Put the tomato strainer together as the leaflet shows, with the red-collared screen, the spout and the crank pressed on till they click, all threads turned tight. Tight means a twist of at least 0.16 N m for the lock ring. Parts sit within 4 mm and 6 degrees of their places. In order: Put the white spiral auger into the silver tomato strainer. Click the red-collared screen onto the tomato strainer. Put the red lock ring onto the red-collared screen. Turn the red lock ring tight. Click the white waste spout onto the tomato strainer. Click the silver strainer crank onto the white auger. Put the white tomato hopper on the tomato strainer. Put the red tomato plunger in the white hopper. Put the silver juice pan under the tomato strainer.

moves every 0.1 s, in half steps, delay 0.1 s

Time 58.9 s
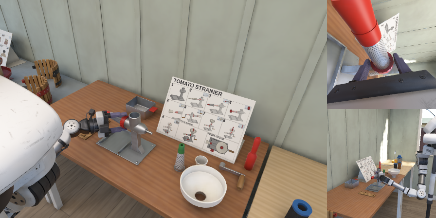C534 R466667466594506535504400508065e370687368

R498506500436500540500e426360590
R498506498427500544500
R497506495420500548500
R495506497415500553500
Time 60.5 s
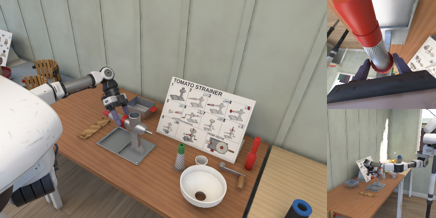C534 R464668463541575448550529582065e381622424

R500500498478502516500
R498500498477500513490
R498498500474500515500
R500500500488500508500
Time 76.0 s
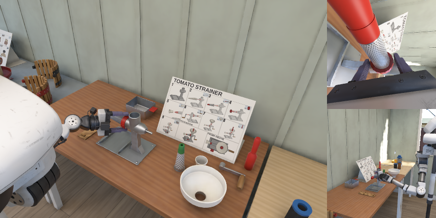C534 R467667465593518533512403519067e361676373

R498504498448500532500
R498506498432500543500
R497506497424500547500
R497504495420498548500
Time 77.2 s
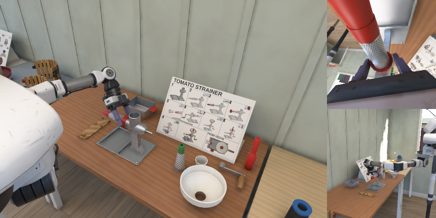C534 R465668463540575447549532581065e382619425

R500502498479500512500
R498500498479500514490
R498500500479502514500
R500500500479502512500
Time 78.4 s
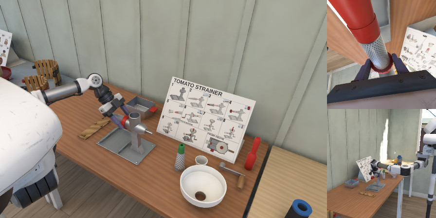C534 R466669464563576485550474583058e366625413

R503498505580500452500
R503496505580502452500
R503496503575502455500
R503494503568500459510
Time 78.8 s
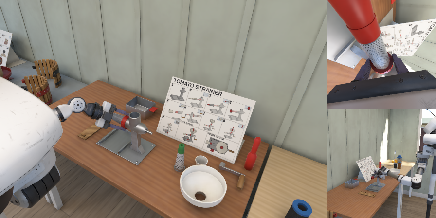C534 R467668465587545523529418549058e353650390

R502496502554500469507e550626421
R502496500537500479500
R502498500521500490500
hold
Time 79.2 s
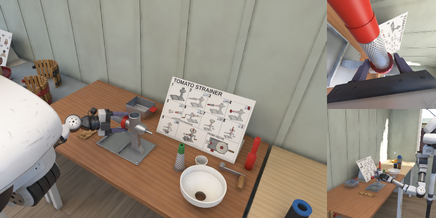C534 R467667465593516533511402518068e361676373

hold
hold
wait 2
R500502500484500509500
R498504500463500521500
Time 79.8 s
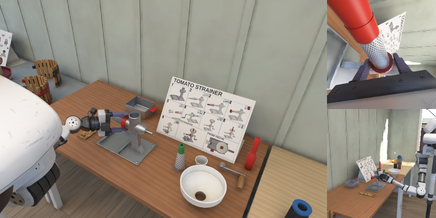C534 R467667465593515534510402516065e362678372

R497504497443500535500e448368581
R497506497432500543500
R498506498424500547500
R497504495420500548500
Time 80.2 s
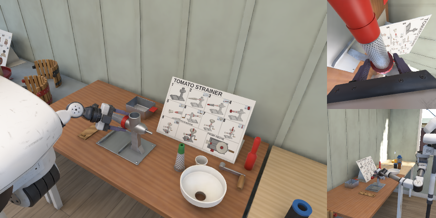C534 R467668465588542524528416546065e353652388

R497502495420500550500
R497502495422500551500
R497500495422500549500
R497498495422500549500
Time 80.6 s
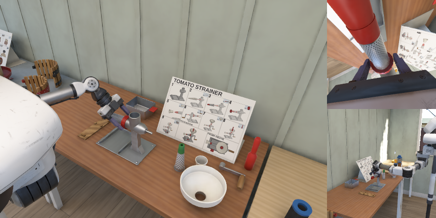C534 R466669464565575488550470581065e364625412

R497498495427500546500e615480574
R497500495434500539490
R497502495451502528500
R498502498470502518500
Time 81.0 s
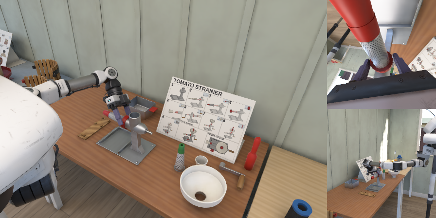C534 R466668463536572440547542578065e388619427

R498504498500500502500
R500504500528500483500
R502506502554500469500
R503508503573500456500
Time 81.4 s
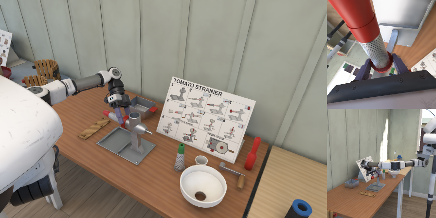C534 R466668463534570437547545576058e390619428

R503506505580500452500
R503506505580500452500
R505504505580500450500e404582404
R505500505580500450500
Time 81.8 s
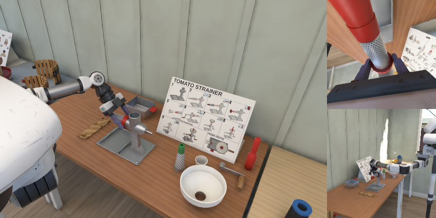C534 R466669464560578481551481584058e365624412

R505496505580500450500
R503496503580502450500
R503494503576502453500
R504494501566500459507
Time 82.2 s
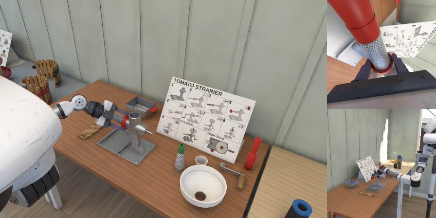C534 R467668465582554517536427559058e353650389

R502494500551500470500
R502496500533500480500
R502500498502500498500e505510495
R500502498474500517500e470442536
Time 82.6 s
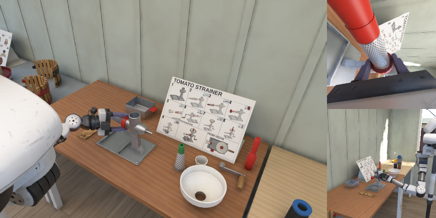C534 R467667465593519533513403521058e361675373

R498502498448500534500e457388575
R497504497429500544500
R497506497422498549500
R497504497420498548500
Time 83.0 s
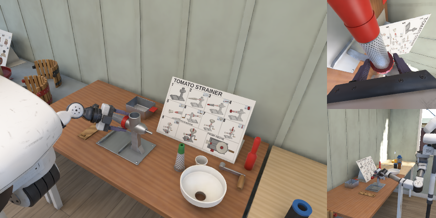C534 R467668464586547521531420551065e354654388

R497504495420500548500
R497500495420500548500
R497500495420500550500e598426597
R497498495424502547500
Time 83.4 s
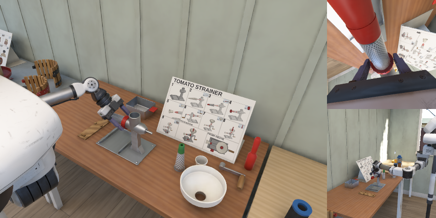C534 R466669464562577482550478584065e364627411

R499498496443502535500
R499500496465500521500
R497502497476500515500
R498502498481502514500
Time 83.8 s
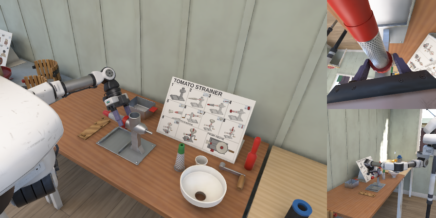C534 R466668463542576450550526582065e382620425

R500502498481502512500
R498502500479500512490
R498500500477500513500
R498500498479500512500
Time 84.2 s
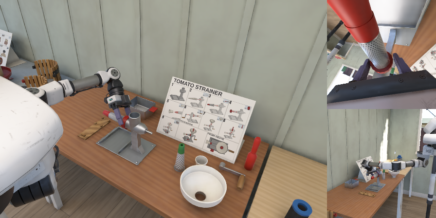C534 R466668462533570437546546576065e390620428

R500502498502500500500
R502502500528500483500
R503504503554500469500
R503504505570500458500
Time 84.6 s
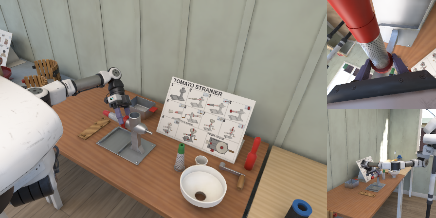C534 R466668462534570438547545576058e389620428

R505504505578500451500e380536421
R505504505578500449500
R505502505578500449500
R505498505580500452500
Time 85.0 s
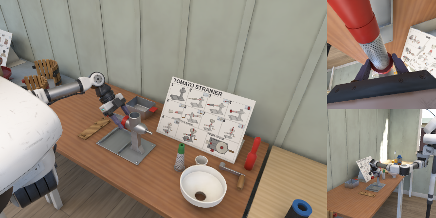C534 R466669463557579475552489585058e365626412

R505496503580500452500e448628391
R505496503578500449500
R506494501574502452500
R504494501566502459510
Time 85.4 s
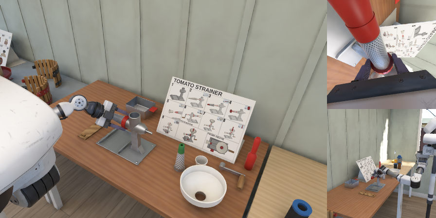C534 R467668465585549521532421553058e353652389

R504496499549500470507
R502496498533500480500
R502498498517500489500
hold
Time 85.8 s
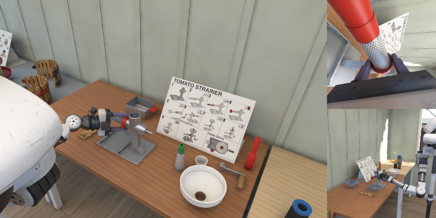C534 R467667465592519533512403521058e362677373

hold
hold
hold
hold
R500502500483500511500
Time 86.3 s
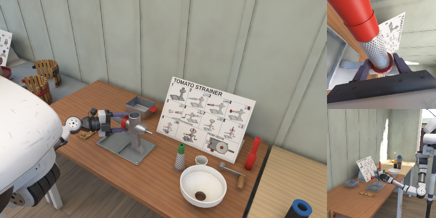C534 R468667465593514534509402516065e363679372

R500504500464500523500
R498504498446500533500
R497506497430500542500e470350602
R497506497423500547500
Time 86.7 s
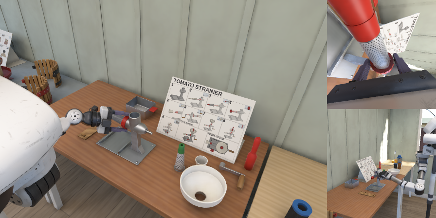C534 R468668464589536527524411539065e354661382

R497504495420500548500
R497502495420500550500
R497500495420500550500
R497500495420502548500
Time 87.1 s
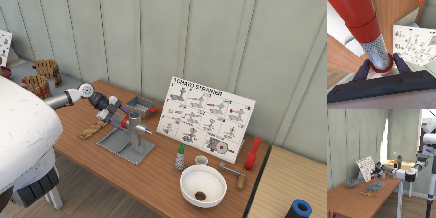C534 R467669464568573494548462579065e360631406

R497500493423502547500
R497498495443500535500
R498500498467500522500
R498502498476502515500
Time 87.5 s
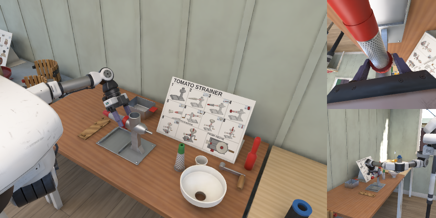C534 R467668463545577455551520584065e380619423

R500502498479502514500
R498502498481500512500
R498500498479500512490
R498500500479500514500
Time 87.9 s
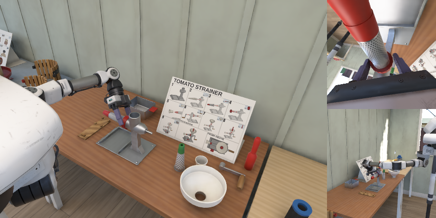C534 R466668462535571439547542577065e388619427

R500500500481500514500
R500500500500500500500
R502502502526500483500
R503504503554500467500e406502460
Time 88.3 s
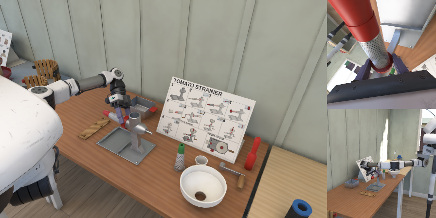C534 R466668462530567432544553572058e394619430

R503504505573500456500
R505504505578500451500
R505502505578500451500
R505502505578500449500e404580404
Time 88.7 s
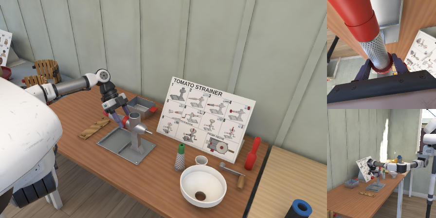C534 R466669463553579469552499585058e371622417

R505500505580500450500
R505498505580500450500
R505496505578502451500
R505496503573502454500e506658393
